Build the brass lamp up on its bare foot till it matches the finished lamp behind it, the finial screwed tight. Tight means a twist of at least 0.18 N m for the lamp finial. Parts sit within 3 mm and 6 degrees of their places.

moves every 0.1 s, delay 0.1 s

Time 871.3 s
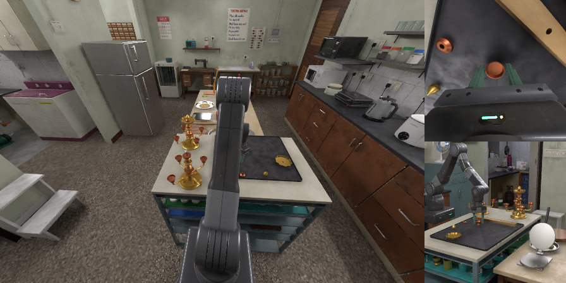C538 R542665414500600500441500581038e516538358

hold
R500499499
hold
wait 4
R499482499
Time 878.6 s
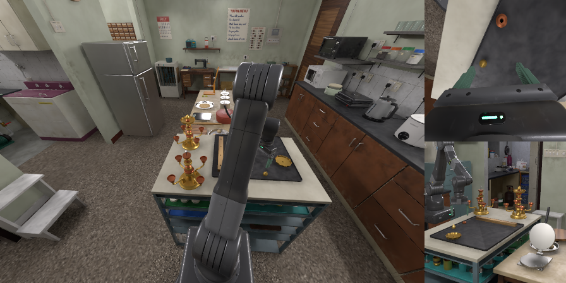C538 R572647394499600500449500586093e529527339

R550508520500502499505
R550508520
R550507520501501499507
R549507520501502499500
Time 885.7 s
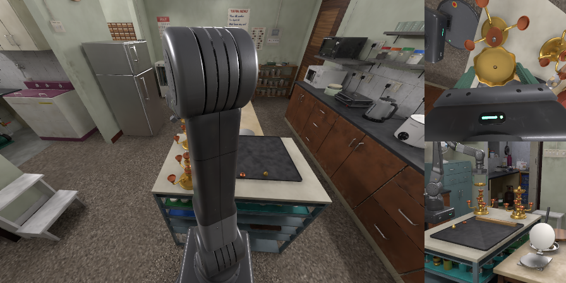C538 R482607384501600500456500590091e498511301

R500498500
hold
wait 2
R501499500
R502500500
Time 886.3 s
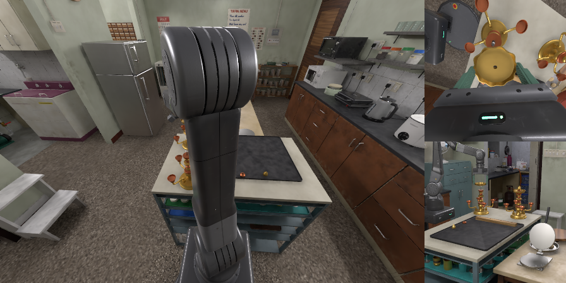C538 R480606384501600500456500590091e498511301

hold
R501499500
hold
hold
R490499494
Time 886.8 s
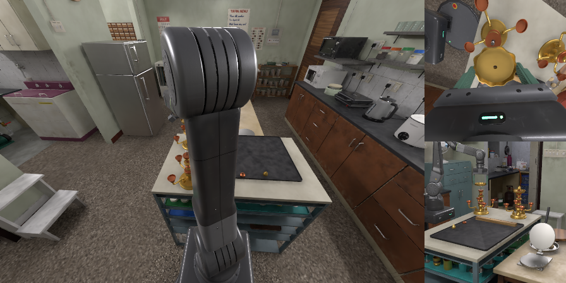C538 R481606384501600500456500590091e498511301

R480500488
R476500486
R480501489
R487502493
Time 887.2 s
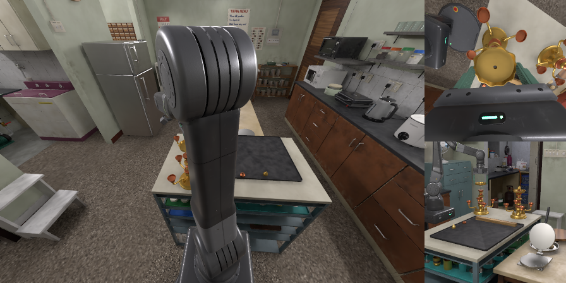C538 R473607380501600500456500590091e498511300

R494504496
R498506498
R500509499
R500513499
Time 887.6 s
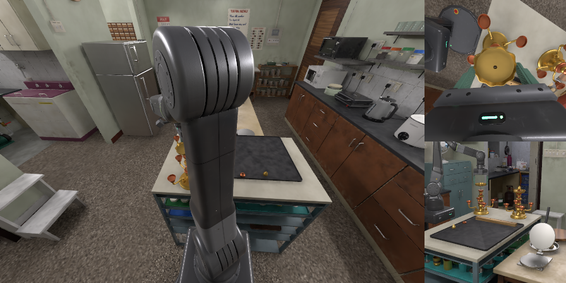C538 R470610379501600500456500590091e497511300

R501517499
R501516500
R501512500
R501506499
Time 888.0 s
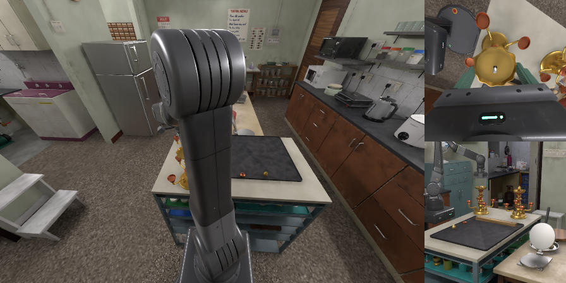C538 R470617379501600500456500590091e495511303

hold
hold
R501502499500500500514
R501502499500500500510
hold
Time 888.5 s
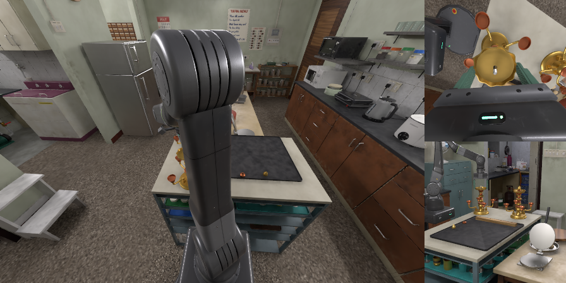C538 R470617379500600500456500590091e495512303

hold
hold
hold
R501491500
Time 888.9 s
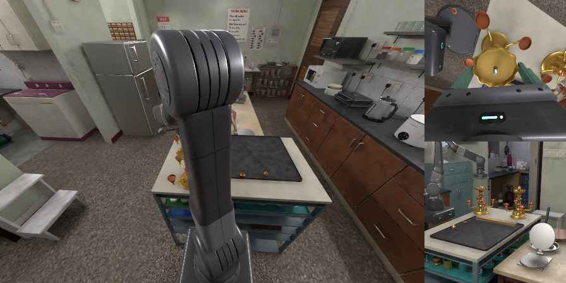C538 R470618379500600500456500590101e495512303

R503476500500499500500
R513471501500496500465
R529478502500492500500
R541494504500489500470
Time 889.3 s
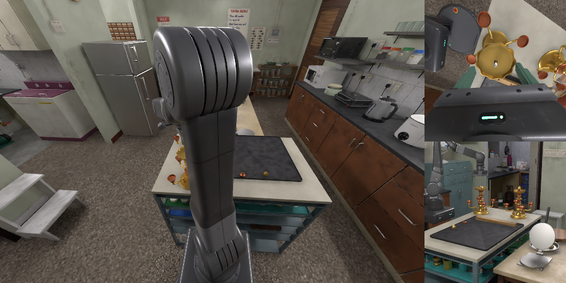C538 R472610379500600500454500589080e497511300

R545510504500487500500
R544521504500486500495
R543526504500486500500
R542529504500486499500
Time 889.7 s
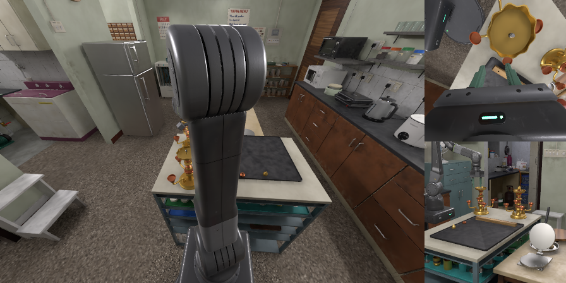C538 R490612381499600500438499579045e500511299

R541530504500486499500
R541531504500486499500
R541531504500486499500
R540531504501486499500
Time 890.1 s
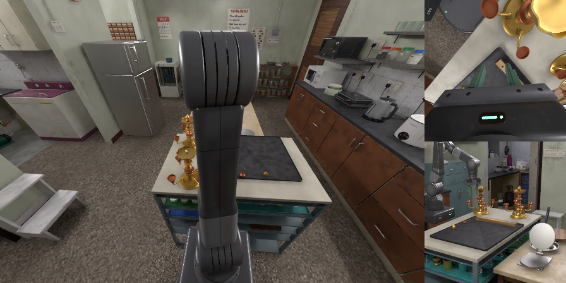C538 R508625383500600500423500564045e501512308

R540531503501486500500
R540531503500486500500
R541531504500486499500
R540531504500487499500
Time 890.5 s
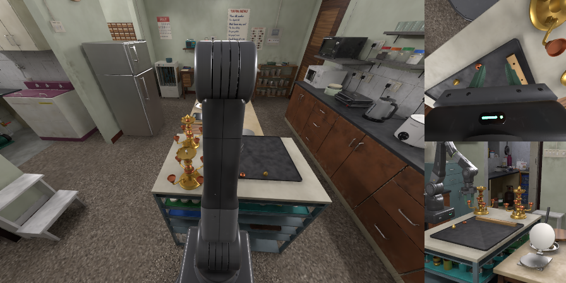C538 R526639384499600500412499547045e506515321

R539530503500487499500
R533525502501488499500
R524518502501491499500
R514510501500495499500
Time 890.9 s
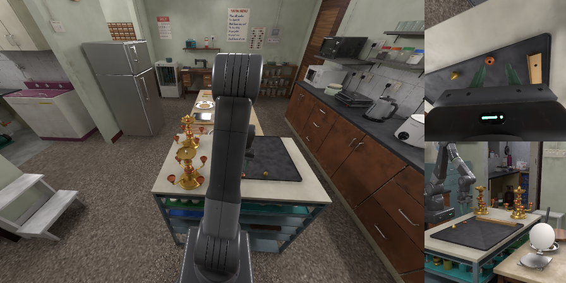C538 R542651385500600500404500529045e514521333

R506504500
hold
hold
hold
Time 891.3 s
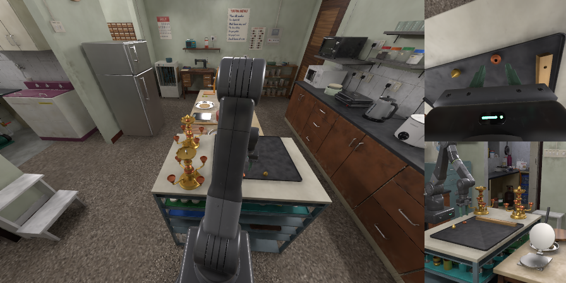C538 R546654386500600500403500524045e516523336

hold
R499499499
R498499499
hold
hold
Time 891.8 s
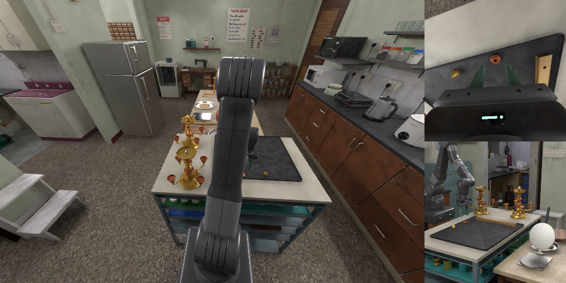C538 R545654386501600500403501524045e516523336

hold
R500511499
R500523499
R500526500
R499523500
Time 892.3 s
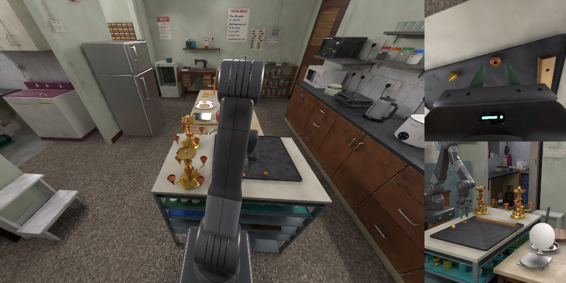C538 R545659386501600500403501524045e517525340

R499518499
R499512498
R500506498
R500501499
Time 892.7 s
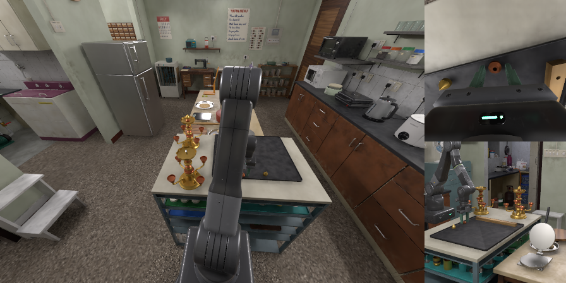C538 R545667386500600500403501524045e519529346

hold
R499499500500500501460
R499499499500500501460
R500500499500500500460
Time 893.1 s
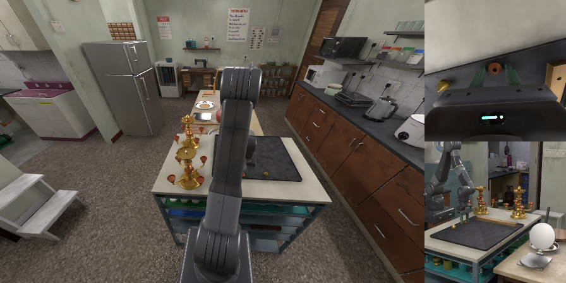C538 R545668386500600500403500524045e519530347

R500500499500500500460
R500499499501500500473
hold
hold
